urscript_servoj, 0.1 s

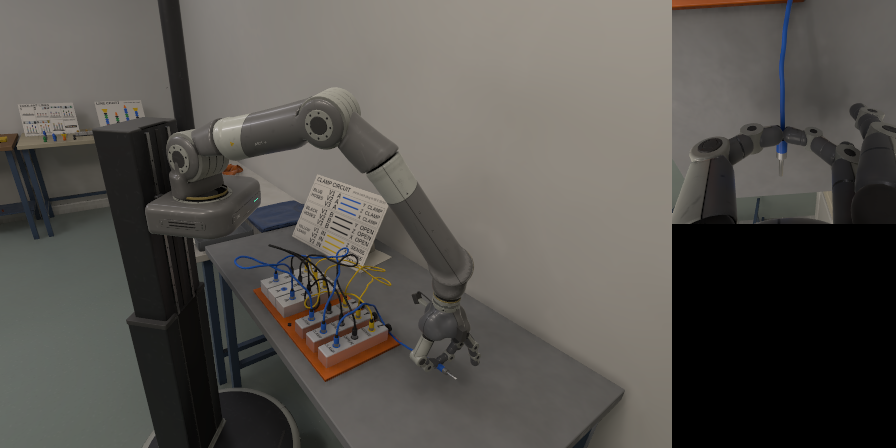R joints 18 66 9 77 -22 43 -53, 692 -130 940, 3 2 -100, 80 60 3, 0, tips 0 -14 158, 30 94 176, 0 9 160, -30 95 176. Torso joints 996. Base. Camera 556 -867 1619, -15 90 -41, 98 17 3
servoj([0.3136, 1.1540, 0.1569, 1.3397, -0.3916, 0.7459, -0.9320])
rq_move(255)
set_thumb([0.000, -0.014, 0.158])
set_index([0.030, 0.094, 0.176])
set_middle([0.000, 0.009, 0.160])
set_ring([-0.030, 0.095, 0.176])
set_torso([0.996])
set_base([0.000, 0.000, 0.0000])

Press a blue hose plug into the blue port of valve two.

servoj([0.2895, 1.1029, 0.1250, 1.3543, -0.3580, 0.7873, -0.8299])
set_thumb([0.000, 0.002, 0.148])
set_middle([0.000, -0.017, 0.142])
set_base([0.000, 0.000, -0.0004])
